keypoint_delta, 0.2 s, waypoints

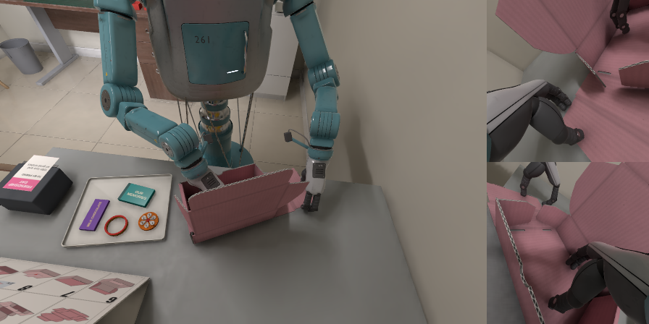R -41 569 303, -1 100 2, 74 2 -67, 72, tips 15 3 124, 21 91 125, 4 91 125. L 213 576 351, 0 100 8, 0 -8 100, 53, tips 15 -13 124, 21 -81 125, 4 -81 125. Base. Camera 1333, 4 77 63, 100 -5 0

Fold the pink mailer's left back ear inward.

R491501492497500491501500510t500500500i500499500m500500500 L496503521493499498504500507t500500500i500501500m500500501 B500500500
